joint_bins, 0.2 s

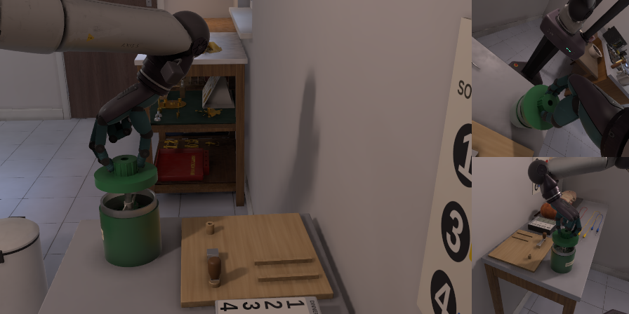R joints 26 63 69 74 -34 108 -140, 495 70 179, 0 0 -100, -100 -2 0, 33, tips 15 22 124, 24 70 125, 6 71 125, -10 42 56, -22 42 51. Torso joints 717. Camera 573 -767 515, 12 92 -37, 99 -13 0

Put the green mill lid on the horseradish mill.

128 129 127 128 127 126 128 50 128 128 128 128 128 128 128 128 128 128 128 128 128 128 128 128
